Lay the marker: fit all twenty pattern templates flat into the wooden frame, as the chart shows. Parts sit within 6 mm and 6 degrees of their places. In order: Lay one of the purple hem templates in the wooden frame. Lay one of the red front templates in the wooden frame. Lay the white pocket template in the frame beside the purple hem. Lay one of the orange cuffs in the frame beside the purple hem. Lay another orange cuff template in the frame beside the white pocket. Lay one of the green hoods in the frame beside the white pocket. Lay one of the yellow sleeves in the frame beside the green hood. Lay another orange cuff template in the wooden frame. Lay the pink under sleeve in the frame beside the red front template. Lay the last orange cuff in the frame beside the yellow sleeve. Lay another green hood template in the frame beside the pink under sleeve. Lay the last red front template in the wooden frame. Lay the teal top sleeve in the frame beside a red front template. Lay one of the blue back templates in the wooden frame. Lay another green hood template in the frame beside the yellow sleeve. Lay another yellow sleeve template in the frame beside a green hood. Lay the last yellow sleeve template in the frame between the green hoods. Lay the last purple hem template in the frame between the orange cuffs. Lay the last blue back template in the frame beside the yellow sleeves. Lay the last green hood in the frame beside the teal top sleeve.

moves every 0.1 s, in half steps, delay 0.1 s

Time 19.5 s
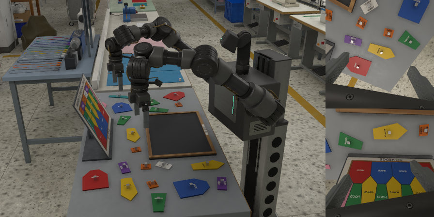C525 R440673687500600500535500406110e494608719 L476667576500600500535500406110e539611588

hold
R500496500 L500496500
R500490500e500490500 L500490500e500490500
R500480500e500480502 L500480500e500480498
R502468500e498468502 L502468500e500468496
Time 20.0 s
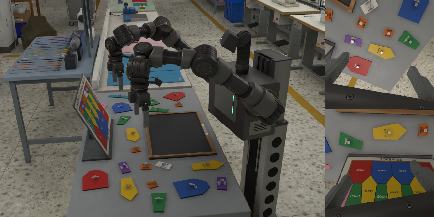C525 R440671687500600500535500406110e494607719 L476665576500600500535500406110e539609589

R502460500e500460500 L502460500e500460500
R500450500e502454496 L500450500e500454504
R500442500e504448492 L500442500e504448504
R500440500e504448492 L500440500e504444502
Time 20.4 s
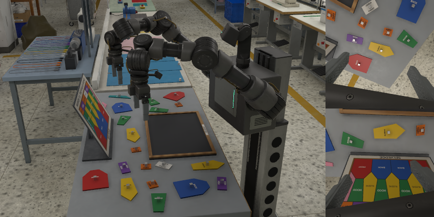C525 R440662687500600500535500406110e495598718 L476656576500600500535500406110e539600589

R502444500e502448496 L500444500e504446500
R502450500e500450500 L500450500e500450500
R500450500e500450500 L500448500e502450500
R498450500e500450500 L498448500e502450500
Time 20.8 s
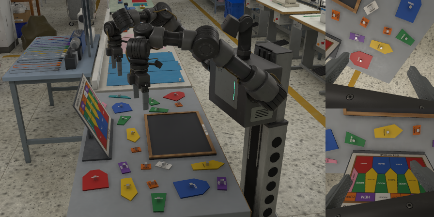C525 R440651687500600500535500406110e495588718 L476646576500600500535500406110e539590589

R500448500e500450500 L500448500e502448500
R502450500e500450500 L500450500e500452500
R502450500e500450500 L500450498e500452500
R500450500e500450500 L498448500e500450500
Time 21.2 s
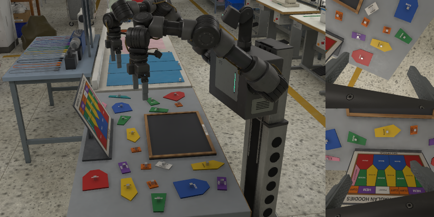C525 R440641687500600500535500406110e495578718 L476636576499600500535500406110e539580589

R500450500e500450500 L500450500e500450500
R500448500e502450498 L500446500e502448500
R500448500e502448500 L500448500e502450500
R500448500e502450500 L500448500e502450500
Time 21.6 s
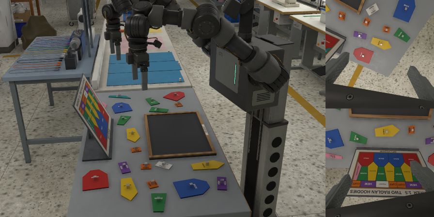C525 R440631687500600500535500406110e495568718 L476626576499600500535500406110e539570589

R500448500e500450500 L500448500e500450500
R500450500e500450500 L500450500e500450500
R500450500e500450500 L500450500e500450500
R502448500e502448500 L500448500e502448500
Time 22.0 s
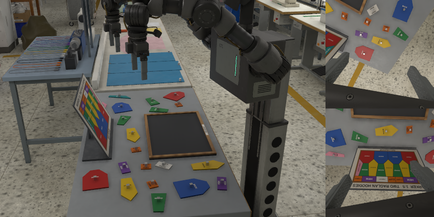C525 R440622687500600500535500406110e495558718 L476616576500600500535500406110e539560589

R502448500e500450500 L500448500e500450500
R502454500e498452504 L500452500e498454500
R500464500e496458510 L500464500e496460494
R500476500e496468508 L500474500e498470494
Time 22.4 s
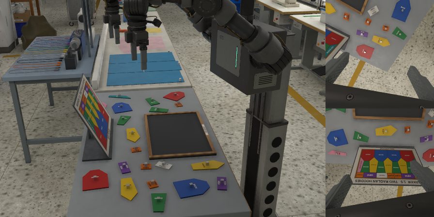C525 R440613686500600500535500406110e494548718 L476607576500600500535500406110e539550589

R498486500e498484504 L500486500e500484496
R500494500
hold
hold
hold
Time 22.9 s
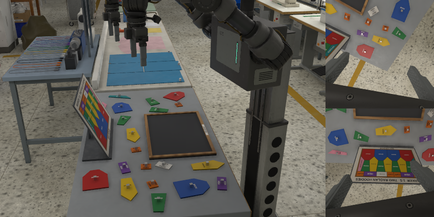C525 R440611686500600500535500406110e494546719 L476605576500600500535500406110e539548588

hold
B500500493
B499500482
B499500468
R500500508 L498498506 B498500455
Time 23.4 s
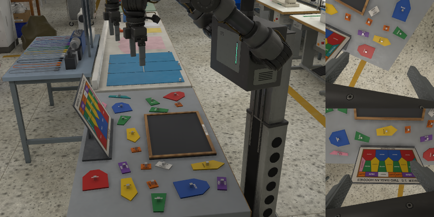C525 R441611691500600500532500405110e497546724 L473605580500600500532500405110e535548591

B498500444
L499498508 B498500435
R501498506 B498500428
B497500422
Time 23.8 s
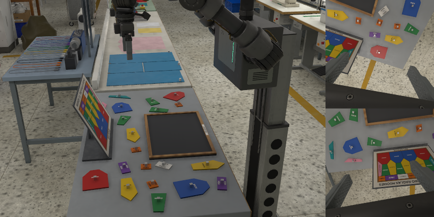C525 R448611719500600500516500401110e509546743 L461605604500600500516500401110e523549606

L502500499 B496500419
B497500420
B497500424
B497500428
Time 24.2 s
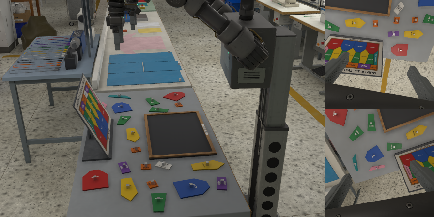C525 R464611754500600500493500400110e530546763 L451605638500600500493500400110e512549626

B497500435
B498500443
R501498494 B499500455
R499498496 B499500467
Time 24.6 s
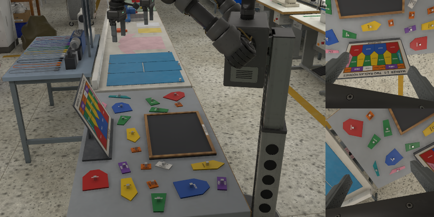C525 R483611778500600500475500403110e547546774 L449605667500600500475500403110e507549642

R496500495 L499500496 B499500481
L498500494
R496498493 L498500491
R498498494
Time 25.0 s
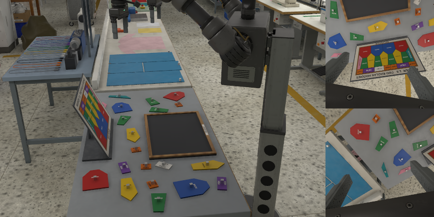C525 R488611783500600500470500404110e551546776 L450605674500600500470500404110e506548645

hold
hold
hold
R504512505500496500460 L502514493500502500460
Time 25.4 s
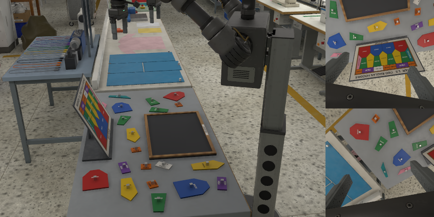C525 R488611783500600500471500404110e550546776 L449605673500600500471500404110e506548645

R507528505500492500460e518500524 L502532480500506500460e481494443
R514554507500484500460e524508545 L499558462500512500460e473490408
R517572512500478500460e524520558 L500576453500518500460e472496394
R522588518500474500460e520534569 L504590448500522500460e465514392
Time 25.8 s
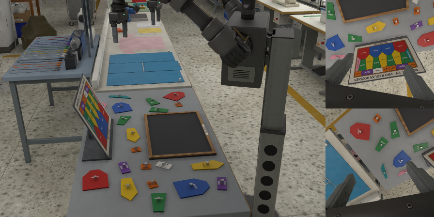C525 R490618784500600500478500403082e554548783 L449613669500600499466499406080e502547630

R523596522500472500460e517544571 L505598447500522500460e460532398
R525602524498470501471 L503604443500522500472
R523602522498470501500 L501604442502522499500
R525600521500470500500 L502604439502524499500
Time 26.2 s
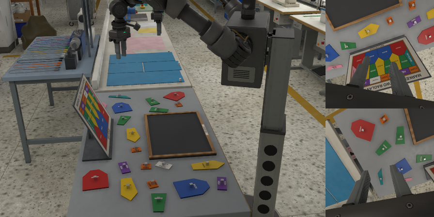C525 R494637788500600500497500400031e556558796 L450632658500600499452499412030e494555612

R527598520500470500500 L505604437500524500500
R527598520500470500500e506568552 L505604437500522500500e471562430
R525600521500470500500e506576552 L504604439501522502500e471570433
R526602522500470500500e507582549 L503604441500524500500e475572438
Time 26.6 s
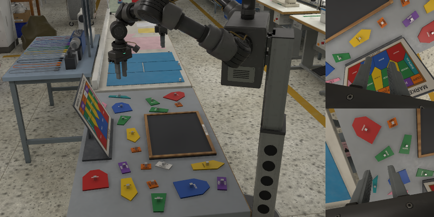C525 R499656792500600500517500401031e557570805 L451653646500600500439500421030e488567598

R523600522500470500500e507570540 L503604443500524500500e479576443
R525600521500470500500e508574538 L503606441500524500500e481580443
R525598521501470502500e508574532 L504606439500522500500e484584443
R527600520500470500500 L503604438500522500500e491582445
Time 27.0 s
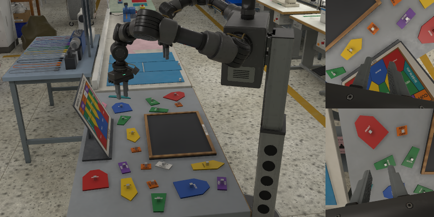C525 R504676796500600500537500407031e558584812 L451673635500600500427500432030e484582587

R527600520500472500500e512574527 L503604438500522500500e496574454
R525600521500472500500 L503604441500522500500e500574453
R526602522501470502500 L504606439500524500500e503576456
R525600524500470503500e514572517 L503604441500524500500
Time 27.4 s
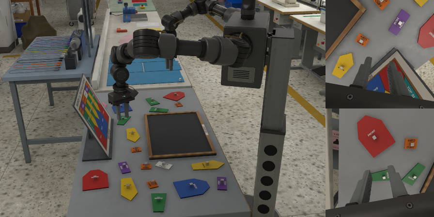C525 R509696800501600500554500416031e560598816 L452694623501600500417500444030e484597579

R526600522500470500500e516576516 L502606439501524502500e506572466
R525598521500472500500e509568508 L503604441501522502500e509576467
R525598521500470500500 L504602439498522501500
R522588518501474502500e511562504 L504592445498520501500
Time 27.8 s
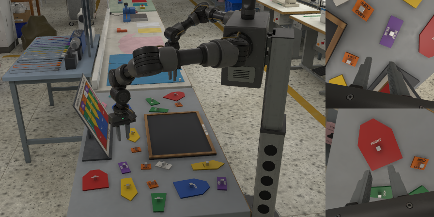C525 R514715805500600500570500429031e561611818 L452714611500600500410500457030e485611573

R518574516501478502500 L501578455501518502500e510552484
R516556513501484502500 L502558467501512502500e513548481
R510538510498488501500 L502540477500508500500
R505518503 L501520489500504500500
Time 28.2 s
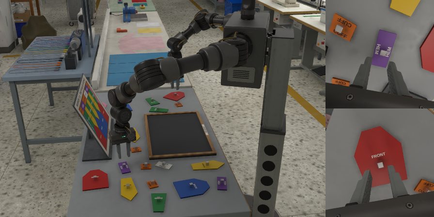C525 R517729807500600500579500439031e562620818 L453729603500600500405500467030e487620571

R501506502500498500500
hold
R502500499
hold
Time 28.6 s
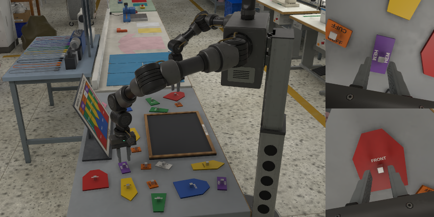C525 R517731808500600500580500441031e562620818 L453730602500600500405500469030e487621571

hold
R500500500 L499510498
L496520495
L496530495
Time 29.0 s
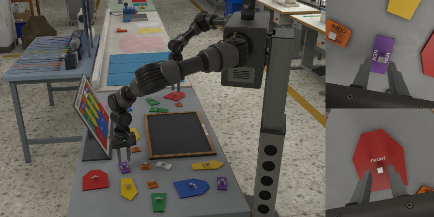C525 R518731808500600500580500441031e563620818 L452732602500600500405500469030e487622571

L497530497
L500526500
L500516500500500500470
L500510500
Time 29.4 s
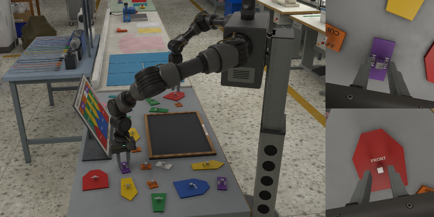C525 R517731808500600500580500441031e562620818 L452737601500600500405500469028e487625573

L500506500
hold
hold
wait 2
L500482500
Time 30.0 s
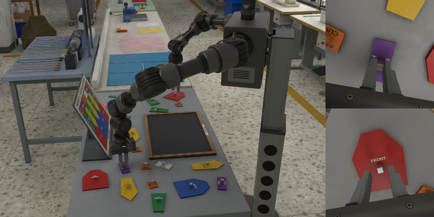C525 R518731808500600500580500441031e562620818 L452737601501600500405501469012e487626573

L501462502
L504446517
L513448538500502500500
L520458574500504500500e484472528
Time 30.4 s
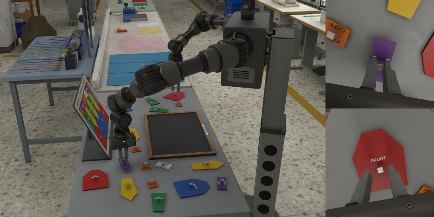C525 R517731808500600500580500441031e562620818 L453729605500600500405500469012e487621571

L527474602500506500500
L533490625500508500500
L537498636500508500500
L538500640500510500500e471510599
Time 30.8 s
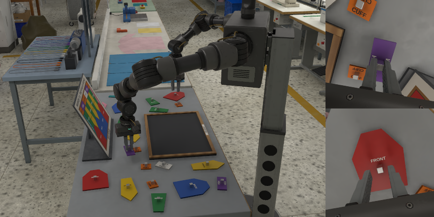C525 R517731808500600500580500441031e562620818 L459726627500600500404500473012e482620583

L539500639500510500500
L538498637500508500500
L538498637500508500500
L538500640500508500500e496514620
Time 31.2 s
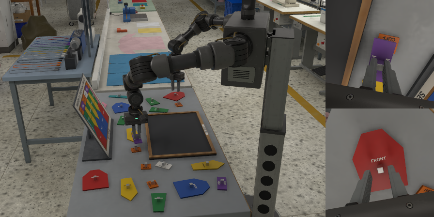C525 R517731808500600500580500440031e562620818 L466726654500600500402500479012e478622604

L538502640500508500500e502508628
L539500642500508500500
L538500637500508500500
L538498637500508500500
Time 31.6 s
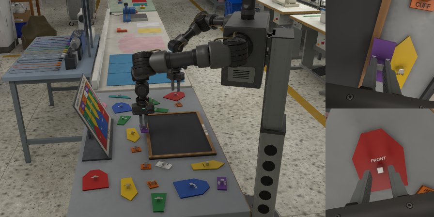C525 R517731808500600500580500441031e562620818 L473726681500600499401500484012e480625630

L538500634501508502500
L533502618501508502500
L526510595500506500500e542510592
L516526560500504500500e536518569
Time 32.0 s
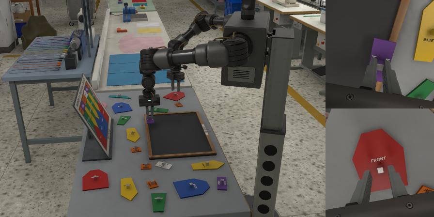C525 R518731808500600500580500441031e562620818 L480727704500600499401500489012e487628652

L510538534
L503532510
L500514503
hold
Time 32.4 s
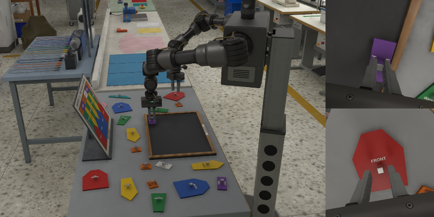C525 R517731808500600500580500441031e562620818 L481732708500600500401500490012e491631657

L500500500
hold
R499504498 L502502499
R496514495 L500508497
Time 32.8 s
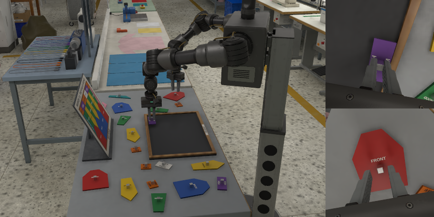C525 R517731808500600500580500440031e562620818 L481732709500600500401500490012e491631657

R495524494 L499512498
R496530495 L499514498
R499528498 L499512498
R500522500 L496510498
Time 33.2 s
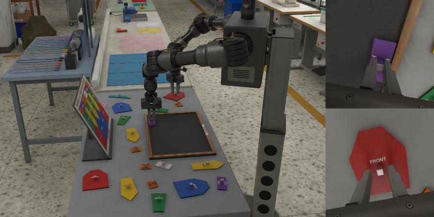C525 R517736807500600500580500440031e560624816 L481735708500600500400500490012e492633658

R502512499500500500469 L494504499
R502506499
R500502500 L499502498500502500519
hold
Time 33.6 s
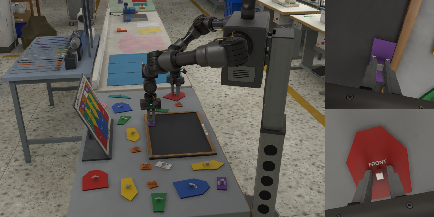C525 R517738807500600500580500440013e560625816 L480735708500600500400500490012e492634658

hold
hold
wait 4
R500480500 L500478500
R500460497500498500500 L502460499
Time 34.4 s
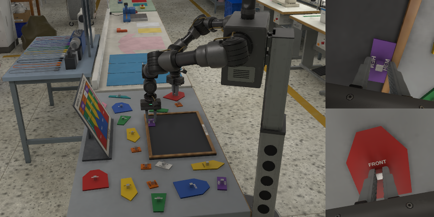C525 R517738807500600500580500440012e560625816 L480736708500600500400500491031e492633658

R501444486498488501500 L503452482500502500500
R506446466500476500500 L509464461500506500500
R510458440500456500500e504480505 L511478429500510500500
R512474417500438500500e492492496 L516492404500514500500
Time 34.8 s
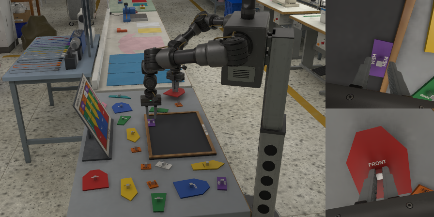C525 R518728803500600500586500449012e562618818 L481728704499600500400499493031e486628649

R514488400500424500500 L516498381500518500500e458480389
R516494394500418500500 L519500373502520499500e464482384
R518498389500414500500 L521500368500522497500
R519500388500414500500 L523500367499520498500
